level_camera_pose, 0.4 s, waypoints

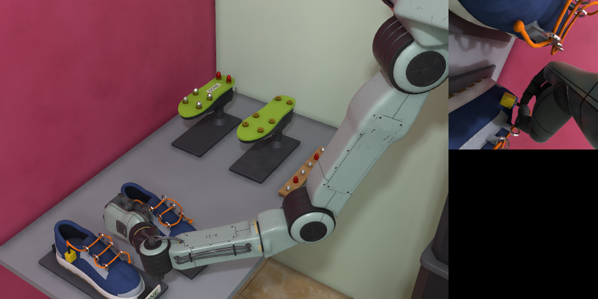R -241 1006 1087, 15 21 97, -99 -1 16, 0, tips 22 47 129, 25 65 131, 8 55 76, -14 52 67. Base. Camera 1928, 0 61 79, 100 1 0
R440751522515521597401499516000t500500500i500500500m500500500r500500500 B500500500

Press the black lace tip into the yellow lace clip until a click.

R440754522515521597401499516000t504520487i504480486
